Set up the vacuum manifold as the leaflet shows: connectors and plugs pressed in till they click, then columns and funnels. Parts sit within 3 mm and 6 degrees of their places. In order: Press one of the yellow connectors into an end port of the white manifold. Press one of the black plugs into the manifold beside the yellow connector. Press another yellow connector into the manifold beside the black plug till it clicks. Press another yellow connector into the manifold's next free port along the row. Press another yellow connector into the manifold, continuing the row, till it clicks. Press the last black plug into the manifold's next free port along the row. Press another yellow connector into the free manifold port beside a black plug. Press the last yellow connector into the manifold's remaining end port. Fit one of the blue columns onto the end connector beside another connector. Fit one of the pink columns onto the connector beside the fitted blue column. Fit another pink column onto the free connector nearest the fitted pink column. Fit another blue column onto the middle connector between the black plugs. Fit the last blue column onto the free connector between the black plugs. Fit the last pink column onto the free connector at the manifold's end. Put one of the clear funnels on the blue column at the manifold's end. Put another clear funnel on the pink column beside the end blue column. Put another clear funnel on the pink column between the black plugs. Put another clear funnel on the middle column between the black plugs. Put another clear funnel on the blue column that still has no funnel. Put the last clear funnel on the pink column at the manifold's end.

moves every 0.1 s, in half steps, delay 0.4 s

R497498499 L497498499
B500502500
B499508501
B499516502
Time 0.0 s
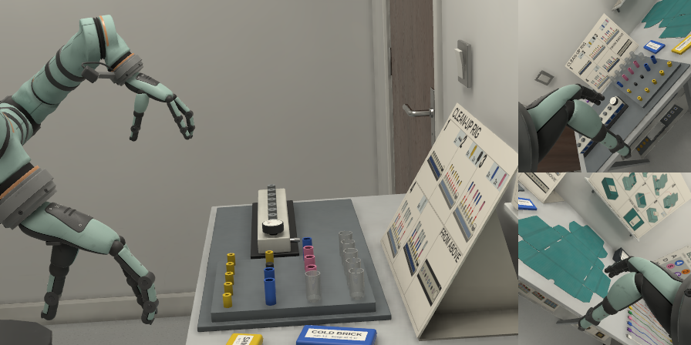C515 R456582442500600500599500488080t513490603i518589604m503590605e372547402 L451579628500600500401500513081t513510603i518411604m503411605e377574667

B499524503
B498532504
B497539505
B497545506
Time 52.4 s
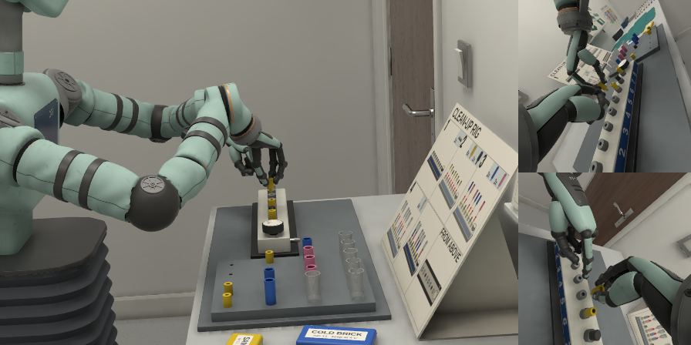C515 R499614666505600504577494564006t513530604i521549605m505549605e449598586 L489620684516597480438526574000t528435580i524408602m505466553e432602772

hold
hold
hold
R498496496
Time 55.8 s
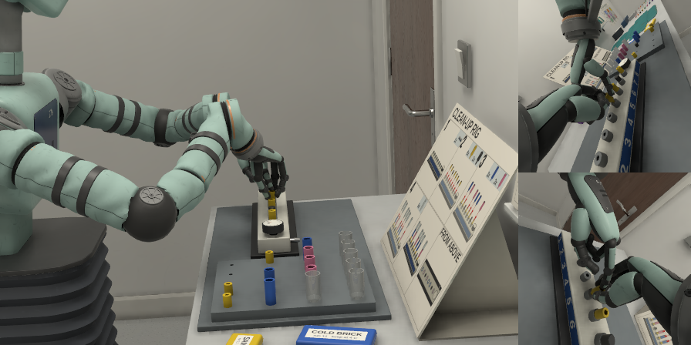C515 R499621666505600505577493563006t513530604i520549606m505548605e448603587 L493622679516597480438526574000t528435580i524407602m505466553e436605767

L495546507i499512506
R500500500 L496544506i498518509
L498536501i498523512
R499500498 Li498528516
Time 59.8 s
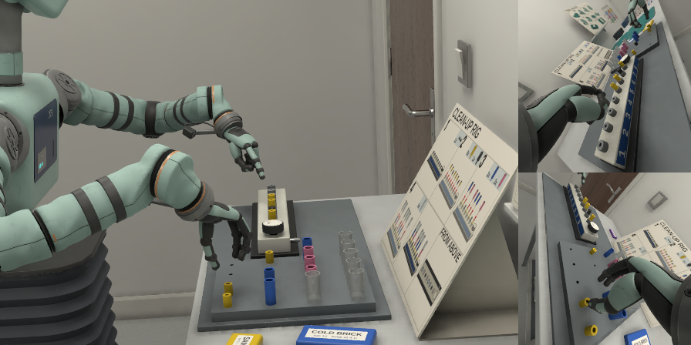C515 R479622577505600505577493564034t513516604i520563606m505563605e394596534 L489619693516597480438526574000t528435580i524408602m505466553e428601778

R499498503
hold
hold
hold
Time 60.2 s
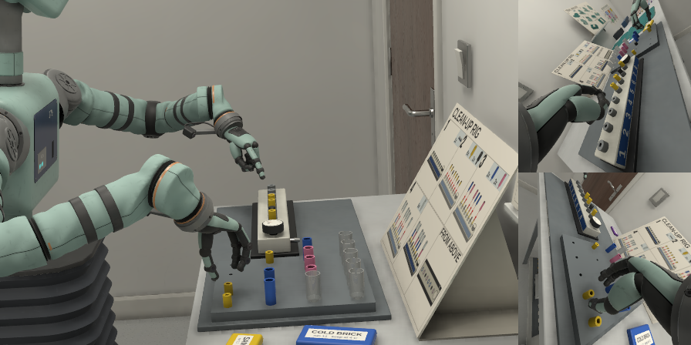C515 R479625576505600505577493563034t513516604i520563606m505563605e392598535 L489619693516597480438526574000t528435580i524408602m505466553e428601778

hold
hold
R497496504
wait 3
R498508501t500506500i500494500m500495500
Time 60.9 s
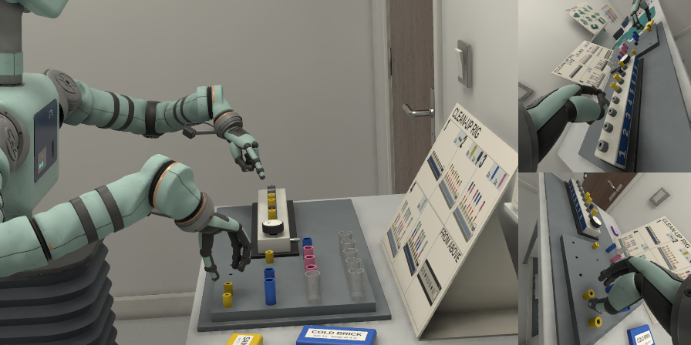C515 R479625576505600505577493563034t513516604i520563606m505563605e393598535 L489619693516597480438526574000t528435580i524408602m505466553e428601778

R498518501
R498520501i500494500m500495500
R498518501t500505500i500494500m500495500
R496516502t500504500i500494500m500495500
R496510502t500504500i500494500m500495500
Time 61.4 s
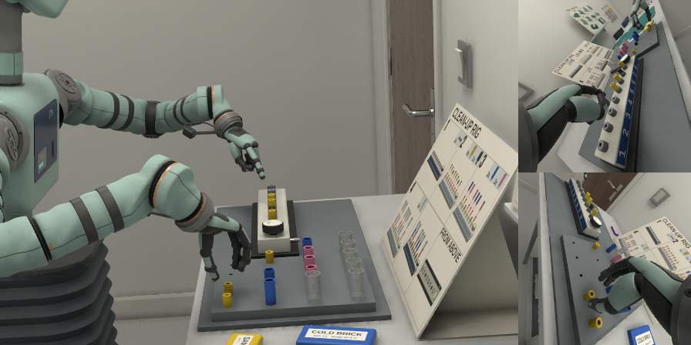C515 R479627576505600505577493563029t513519605i520560606m505561605e392599535 L489619693516597480438526574000t528435580i524408602m505466553e428601778

R498504501t500504500i500494500m500495500
R498502501t500504500i500494500m500495500
Rt500504500i500494500m500495500
Rt500505500i500494500m500495500
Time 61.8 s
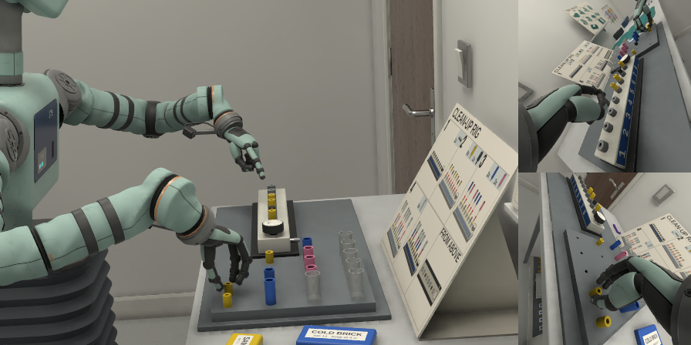C515 R479631576505600505577493563017t513524605i520553606m505555605e392602536 L489619693516597480438526574000t528435580i524408602m505466553e428601778

R498494501t500501500i499497499m500499500
R498490501t500505498i498496498m500498499
R498484501t501510497i498494497m500497498
R499476503t501512496i499497498m500496498
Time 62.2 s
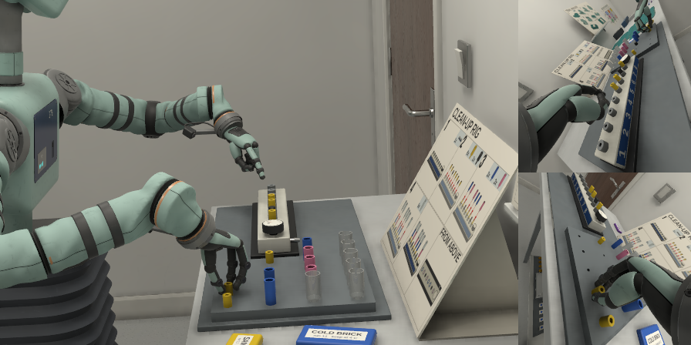C515 R479632576505600505577493563008t513527605i521547606m505549606e392602536 L489619693516597480438526574000t528435580i524408602m505466553e428601778

R502464517t502510497i500499498m500497498
R505456538
R512462565i499498498e545492510
R516474588e561506520
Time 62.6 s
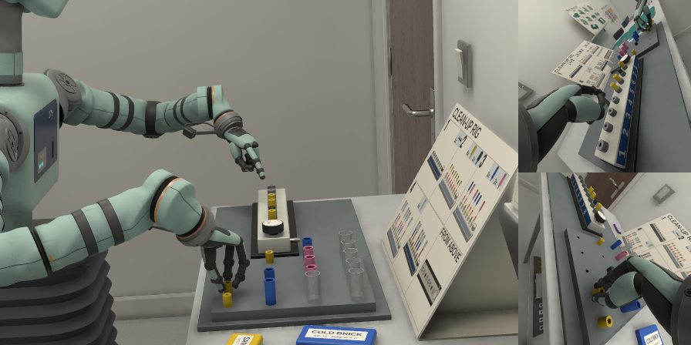C515 R479630576505600505577493563006t512527605i520544606m505548605e392600535 L489619693516597480438526574000t528435580i524408602m505466553e428601778

R518480598i499495498e568508525
R518482600t501509497m500495498e574510533
R518480600t501510497i499494498e575510539
R517482599e575510546
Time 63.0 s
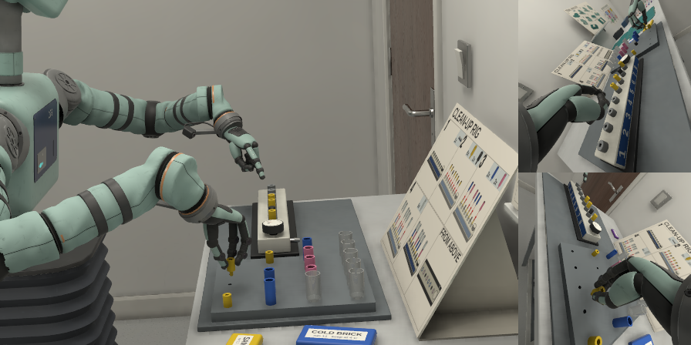C515 R481622587505600504577494563006t513529604i520546606m505549605e401598537 L489619693516597480438526574000t528435580i524408602m505466553e428601778

R517482599e574510553
R517482599e575508559
R517482599e573504564
R518482600e569502569
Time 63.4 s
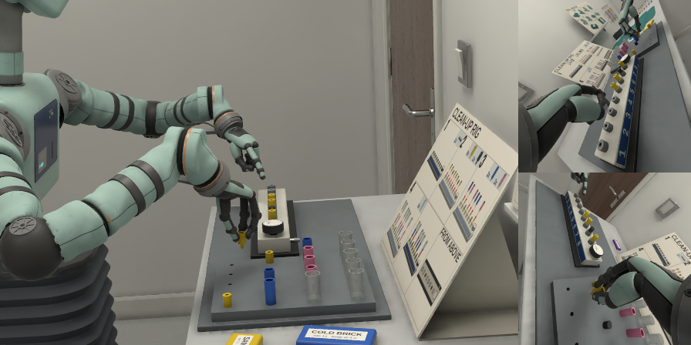C515 R485619606505600504577494563006t513529604i521546605m506549605e414599543 L489620693516597480438526574000t528435580i524408602m505466553e428601778

R518482598e563498574
R517484599e558498579
R517486599
R518488596
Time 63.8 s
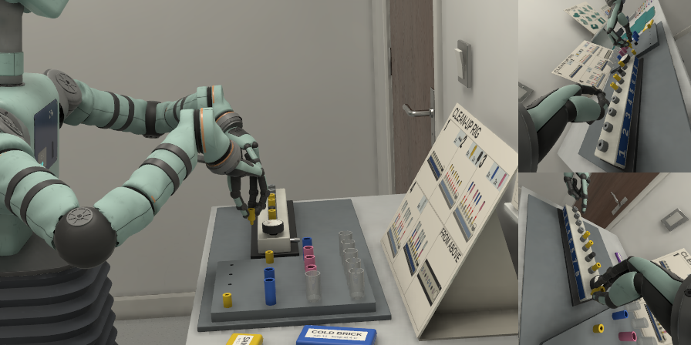C515 R490616631505600504577494563006t513529604i521546605m506549605e434600559 L489620693516597480438526574000t528435580i524408602m505466553e428601778

R516492592
R514496584
R512500570
R511504555
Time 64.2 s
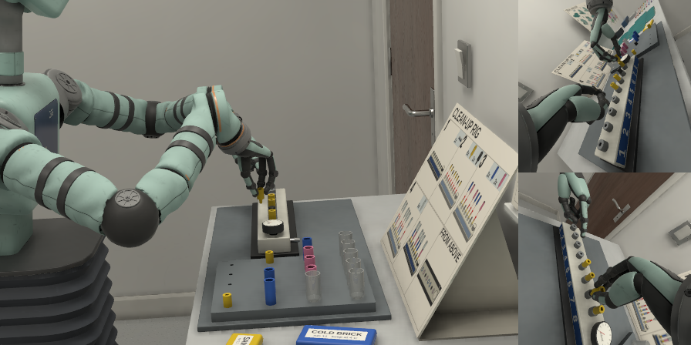C515 R494613651505600504577494563006t513529604i521546605m506549605e444598573 L489620693516597480438526574000t528435580i524408602m505466553e428601778

R507512537
R502516519
R499514507
R497508499
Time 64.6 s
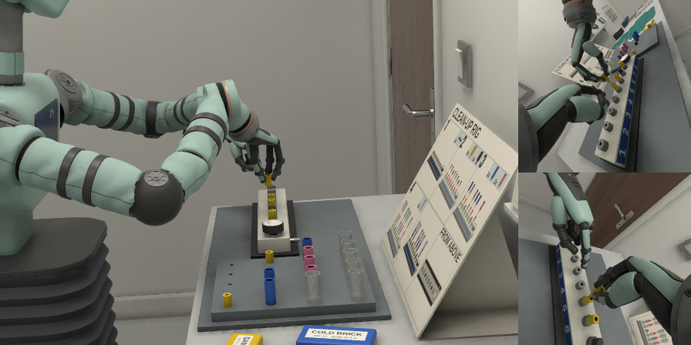C515 R498613670505600504577494563006t513529604i521546605m506549605e451596589 L489620693516597480438526574000t528435580i524408602m505466553e428601778

hold
hold
hold
hold
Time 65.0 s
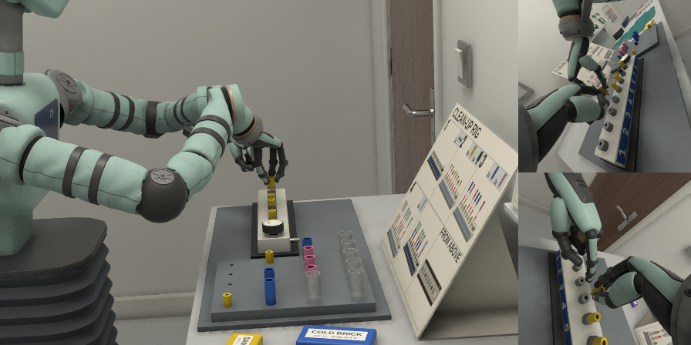C515 R499617676505600504577494564006t513529604i521546605m506549605e452598594 L489620693516597480438526574000t528435580i524408602m505466553e428601778

hold
R498498496
R497498495
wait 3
Ri498496498m499494497
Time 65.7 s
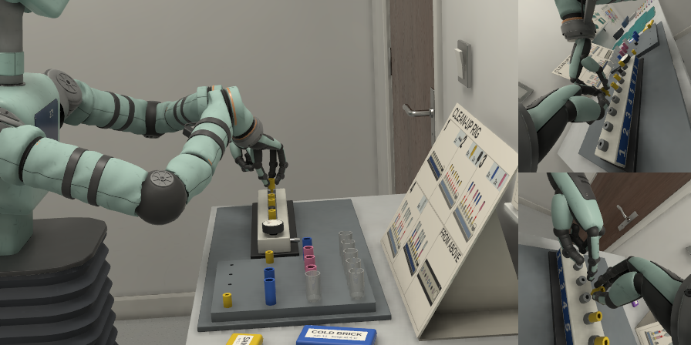C515 R499617676505600504577493563006t513529604i521546605m506549605e451598594 L489620693516597480438526574000t528435580i524408602m505466553e428601778

hold
hold
hold
hold
R496502500496500497500
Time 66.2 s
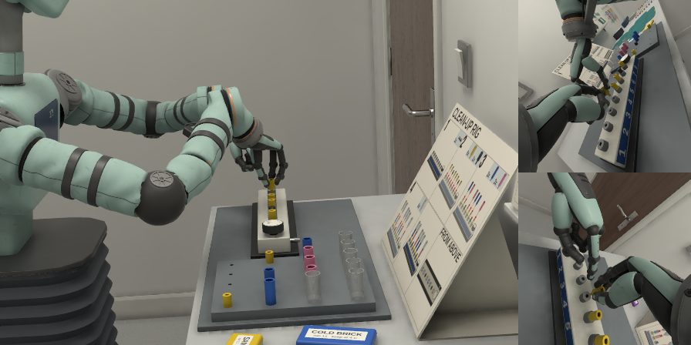C515 R499617675505600505577493563006t513529604i521546605m506549605e451598594 L489620693516597480438526574000t528435580i524408602m505466553e428601778

R494508501494500496500
R496508502492500497500
R498506501492500497500
R497506499
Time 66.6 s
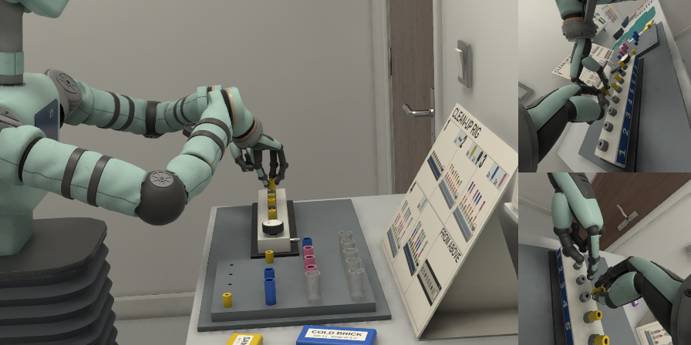C515 R499617675505600504577493563006t513529604i520546605m505549605e451598594 L489620693516597480438526574000t528435580i524408602m505466553e428601778

R496506497499500498500
R496504497
R497504499
R497504499
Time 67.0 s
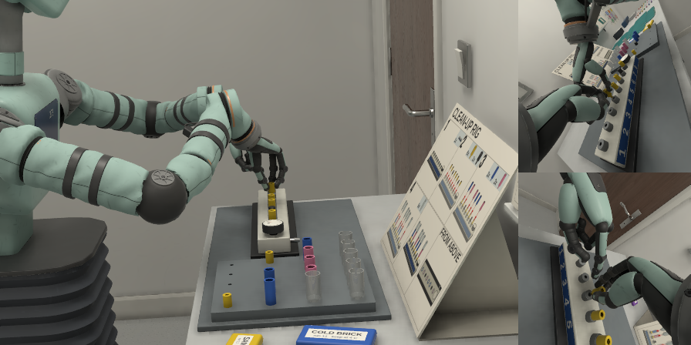C515 R499619676507600499577495564006t513529604i520546605m505549605e452598595 L489620693516597480438526574000t528435580i524408602m505466553e428601778

R499506498
hold
hold
hold
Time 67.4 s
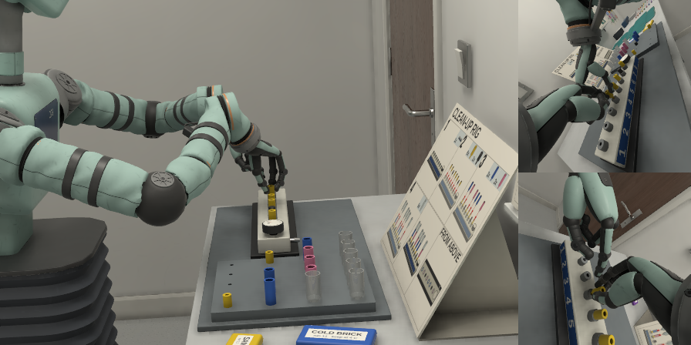C515 R499621676508600498577495564006t513529604i520546605m505549604e451599595 L489619693516597480438526574000t528435580i524408602m505466553e428601778

Rt500511497i499496499m500496499 L507500488
L515502477
L518504473
L515506477
